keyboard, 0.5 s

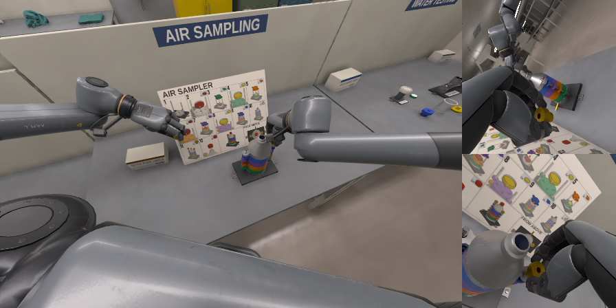R 154 413 362, 14 99 4, -25 0 97, 18, tips 17 27 123, 25 63 125, 6 61 125, -14 43 56. L -180 378 347, 39 89 22, -90 31 31, 18, tips 17 -28 124, 25 -64 124, 6 -61 125, -14 -43 56. Base. Camera 586, 0 81 58, 100 0 0

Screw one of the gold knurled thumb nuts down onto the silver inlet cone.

R> a2 r1 w3 q2 j2 x1 thumb -2 -11 2 index 1 8 2 middle 0 5 2 L> x15
